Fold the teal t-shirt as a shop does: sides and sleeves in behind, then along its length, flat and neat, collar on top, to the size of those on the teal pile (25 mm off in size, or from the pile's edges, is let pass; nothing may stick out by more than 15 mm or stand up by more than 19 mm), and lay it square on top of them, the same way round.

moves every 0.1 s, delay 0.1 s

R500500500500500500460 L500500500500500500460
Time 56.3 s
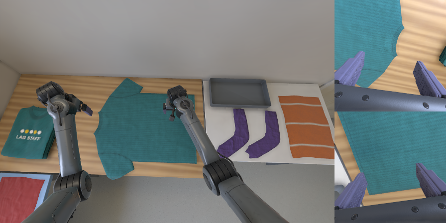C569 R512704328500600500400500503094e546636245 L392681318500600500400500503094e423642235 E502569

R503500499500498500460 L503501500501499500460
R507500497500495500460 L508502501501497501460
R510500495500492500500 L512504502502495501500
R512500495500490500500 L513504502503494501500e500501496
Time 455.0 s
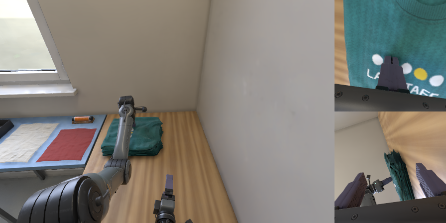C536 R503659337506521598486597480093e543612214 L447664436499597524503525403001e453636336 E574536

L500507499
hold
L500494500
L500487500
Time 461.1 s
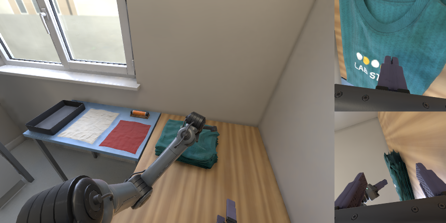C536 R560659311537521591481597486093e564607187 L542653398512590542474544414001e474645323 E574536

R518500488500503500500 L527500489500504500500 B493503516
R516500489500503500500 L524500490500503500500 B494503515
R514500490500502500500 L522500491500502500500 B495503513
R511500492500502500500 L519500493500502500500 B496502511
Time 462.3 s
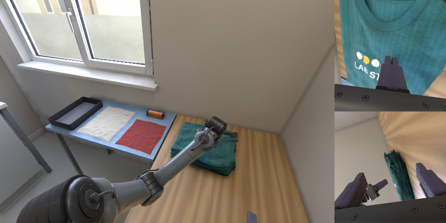C536 R572659303543521588480597487093e567605180 L561653391515590541467544416001e484642323 E574536

R500500500
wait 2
E496501
E477504
E446509
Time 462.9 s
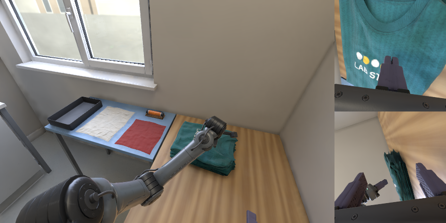C536 R570659305541521589480597487093e568605182 L556653392514590542470544416001e482641323 E573536

E416514
E398518
E400518
E421514
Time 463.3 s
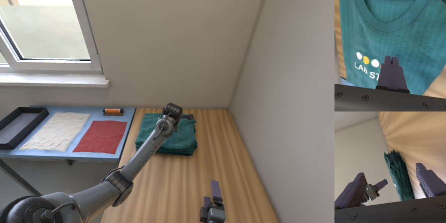C539 R541658323510521597486597481093e579604206 L499651401499590544499544410001e451640311 E554539

hold
hold
hold
hold
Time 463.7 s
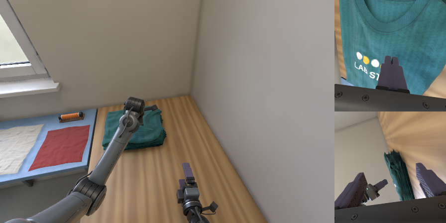C541 R519657330489521597490597478093e582603224 L462650397490590543518544412001e434639299 E541541

hold
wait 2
L504500498
L509499495
L513499493
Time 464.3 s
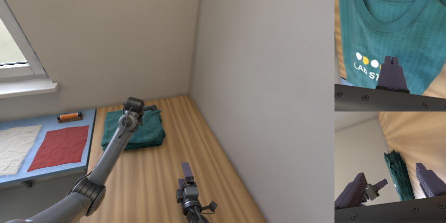C541 R519657330488521597490597478093e582603224 L463650396490590543518544412001e434639298 E541541

L515499493
L517499492
L517499491
L518499490
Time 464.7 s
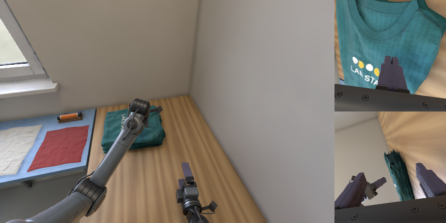C541 R519657330488521597490597478093e582603224 L470650392490590543518544412001e435639298 E541541

L518499491
L517499492
L515499492
L513500493
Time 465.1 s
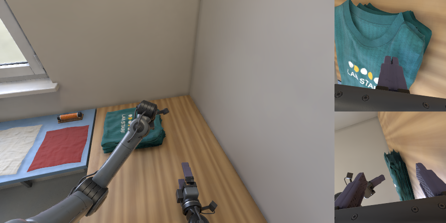C541 R519657330488521597490597478093e582603224 L478649389490590543518544412001e436639299 E541541

L510500495
L506500497
hold
hold
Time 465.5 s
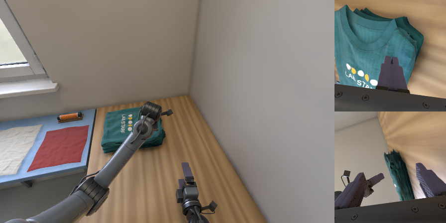C541 R519657330488521597490597478093e582603224 L481649387490590543518544412001e437639299 E541541

hold
L500500494502500500500
L501502488504500501500
L500505484505500501500
L500506483506500501500
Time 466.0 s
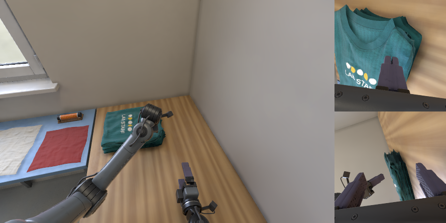C541 R519657330488521597490597478093e582603224 L481650385489588546518547413001e434640298 E541541

L500507483507500502500
L500509484508500502500
L499512486508500501500
L498514488507500501500
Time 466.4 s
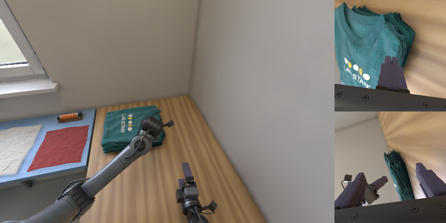C541 R519657330488521597490597478093e582603224 L481654376487582556517558420001e420641294 E541541

L498516491506500501500
L498516493505500501500
L498515495504500501500
L498514497504501501500
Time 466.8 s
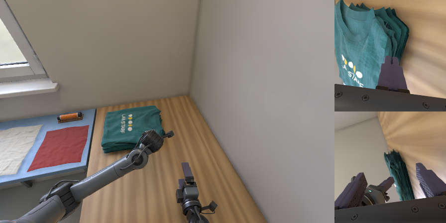C541 R519657330488521597490597478093e582603224 L480660372486576563516565426001e411638294 E541541

L498511501
L498509504
L499505507
L498503510
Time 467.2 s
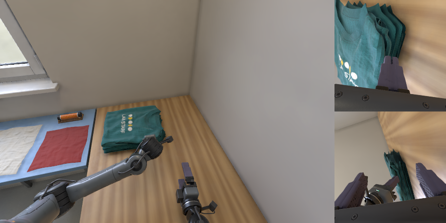C541 R519657330488521597490597478093e582603224 L479665373486574566515567427001e410637294 E541541

L497502513
L497502513
L497502512
L498502509
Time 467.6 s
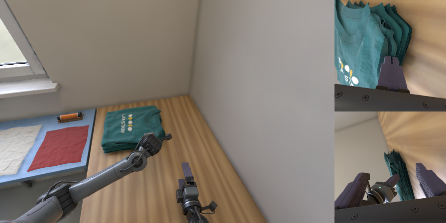C541 R519657330488521597490597478093e582603224 L478666379486574565515567427001e413639293 E541541

L498501506
L500500502
L502499495
L503498488
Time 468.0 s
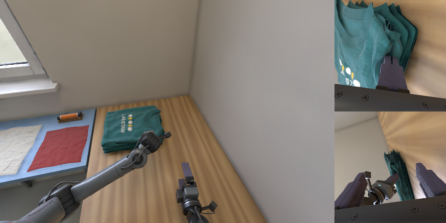C541 R519657330488521597490597478093e582603224 L477666380486574565515567427001e413639293 E541541

L503498484
L502499483
L497499486
L490498489
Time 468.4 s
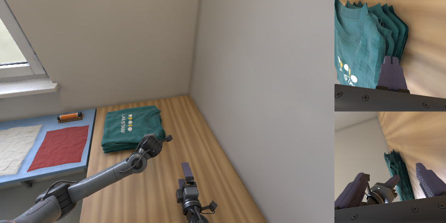C541 R519657330488521597490597478093e582603224 L479666374486574566515567427001e409638293 E541541

L485498492
L484499495
L490499498
hold
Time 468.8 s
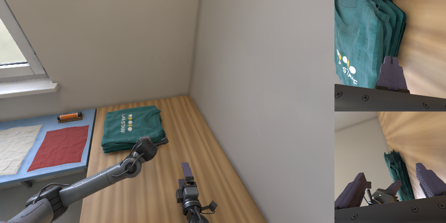C541 R519657330488521597490597478093e582603224 L473665371486574565515567427001e405638290 E541541

hold
hold
L498501506
L497502512
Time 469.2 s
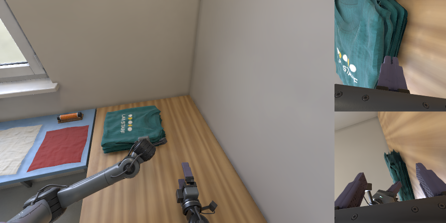C541 R519657330488521597490597478093e582603224 L472665371486574565515567427001e405638290 E541541

L497502514
L497502514
L497502513
L497502511
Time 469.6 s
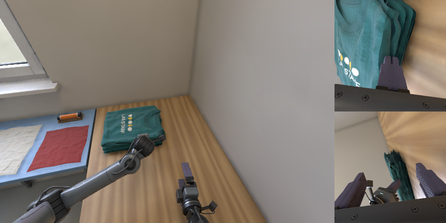C541 R519657330488521597490597478093e582603224 L471666377486574565515567427001e408641289 E541541

L498501507
L500500501
L501499494
L503498489
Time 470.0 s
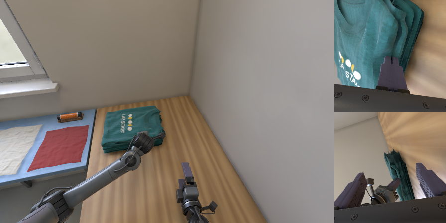C541 R519657330488521597490597478093e582603224 L470666379486574565515567427001e408641288 E541541

L504499484
L503500482
L497499484
L490498489
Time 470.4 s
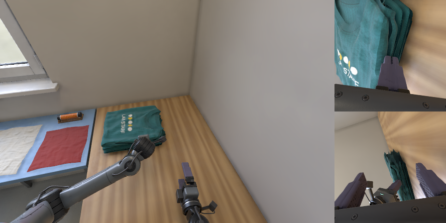C541 R519657330488521597490597478093e582603224 L471666372486574566515567427001e404638289 E541541

L485498493
L484499498
L489500504
L495501510
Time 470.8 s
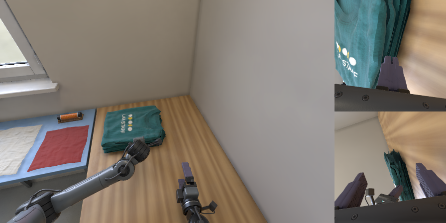C541 R519657330488521597490597478093e582603224 L465665370486574565515567427001e401639285 E541541

L497502513
L497502514
L496502513
L497501511
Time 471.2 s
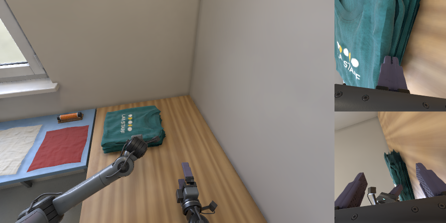C541 R519657330488521597490597478093e582603224 L464666375486574565515567427001e404642283 E541541

L498501507
L500500502
L501499495
L502498489
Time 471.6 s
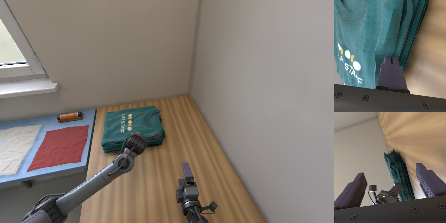C541 R519657330488521597490597478093e582603224 L463666377486574565515567427001e405642283 E541541

L504499483
L505499481
L505495488499499500500
L504490496497499500500
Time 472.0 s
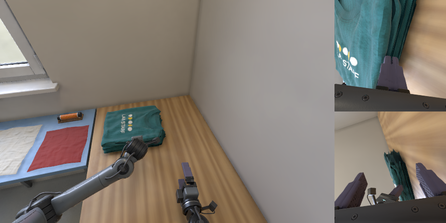C541 R519657330488521597490597478093e582603224 L465665370486574565515567427001e401639285 E541541

L506486500495500499500e515510496
L507485501495500499500
L507485501494500499500
L507485503494500498500
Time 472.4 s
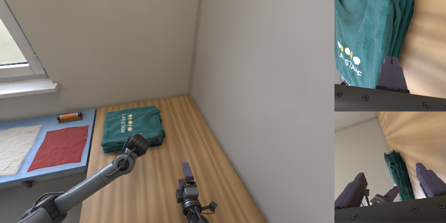C541 R519657330488521597490597478093e582603224 L467659370486579560516562423001e408643285 E541541

L508486507493500498500
L508487511493500499500
L508487514493500499500
L507488516494500499500
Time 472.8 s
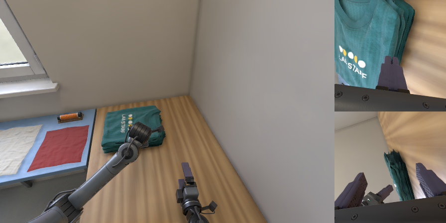C541 R519657330488521597490597478093e581603224 L471654373488584553517554418001e418644288 E541541

L507491517494500499500
L507493518495500499500
L506494517496500499500
L504496514496500499500
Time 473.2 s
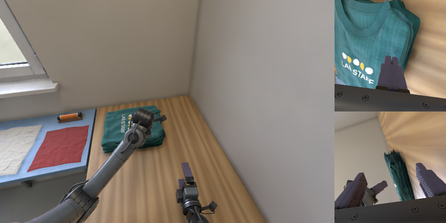C541 R519657330488521597490597478093e581603224 L474649381490589544518545413001e431642295 E541541

L502498508
hold
hold
hold
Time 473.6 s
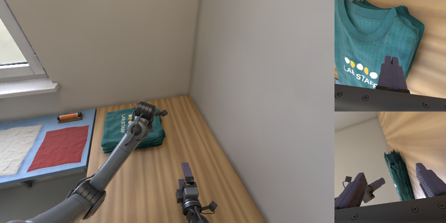C541 R519657330488521597490597478093e582603224 L475649384490591541518542411001e434641297 E541541

L503503498
L506507496501500500500
L508509494502500500500
L509510494502500500500
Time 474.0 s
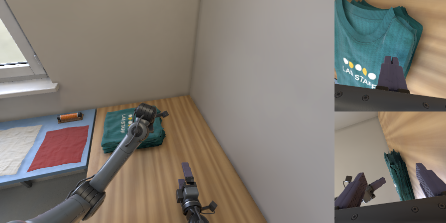C541 R519657330488521597490597478093e582603224 L477651383490590542518543412001e433641295 E541541

L509511494502500501500
L509511493502500501500
L508509494502500500500
L507508495
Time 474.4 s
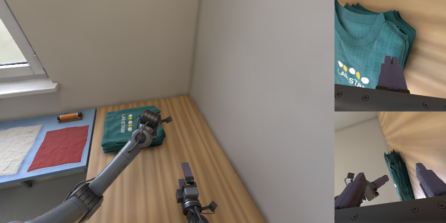C541 R519657330488521597490597478093e582603224 L481655380489589545518546413001e431642294 E541541

L504508497501500500500
L502509499
L499511501
L499512503
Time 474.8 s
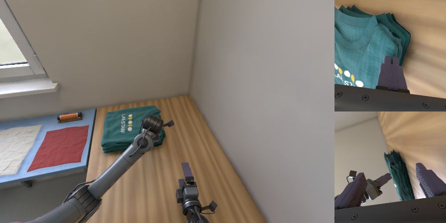C541 R519657330488521597490597478093e582603224 L482659379489588546518547414001e431643293 E541541

L499512505
L499511505
L499506503
hold
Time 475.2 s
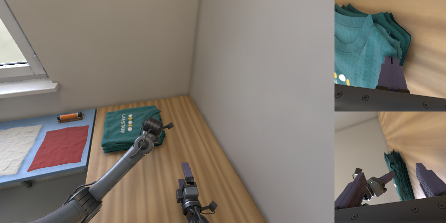C541 R519657330488521597490597478093e582603224 L482664381490588546518547414001e431644292 E541541

L500496499
L501490497
L501486497
L500486496
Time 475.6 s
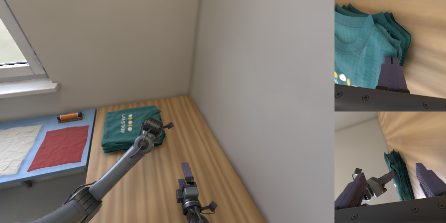C541 R519657330488521597490597478093e582603224 L482662381489588546518547414001e431644292 E541541

L494490495
L487495495
L484501495
L485505497
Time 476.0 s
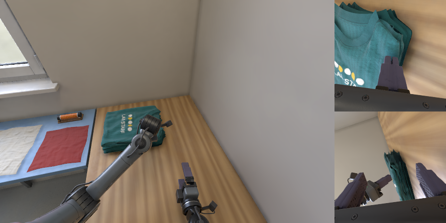C541 R519657330488521597490597478093e582603224 L478658378490588546518547414001e428644291 E541541

L491508500
L497511503
L499512504
L499511504
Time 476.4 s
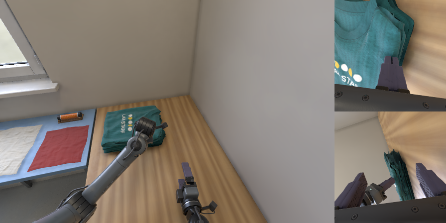C541 R519657330488521597490597478093e582603224 L475661379490588546518547414001e427645289 E541541

L499507503
hold
L500495499
L500490498
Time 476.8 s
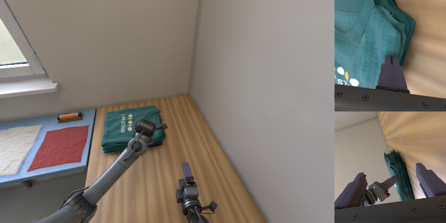C541 R519657330488521597490597478093e582603224 L474664380490588546518547414001e427646288 E541541

L501487497
L500486496
L494490495
L487495495
